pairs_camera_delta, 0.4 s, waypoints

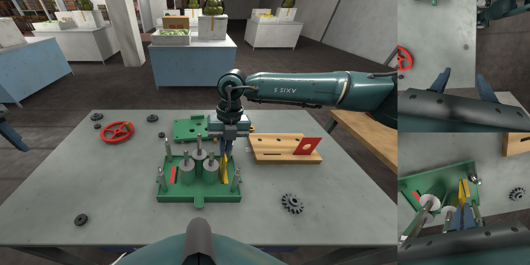R 80 63 472, 0 85 53, 100 0 0, 4. L -381 51 292, -1 76 65, -27 63 -73, 60. Base. Head 0 41. Camera 1307, 0 -75 -66

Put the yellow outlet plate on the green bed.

R: position x=+1 y=+8 z=+7 rotation rx=+0.0 ry=+0.0 rz=+0.2 grip=-4 | L: position x=+0 y=+0 z=+0 | base forward=+0 left=+0 turn_left=+0.0 | head pan=+0.2 tilt=+0.0
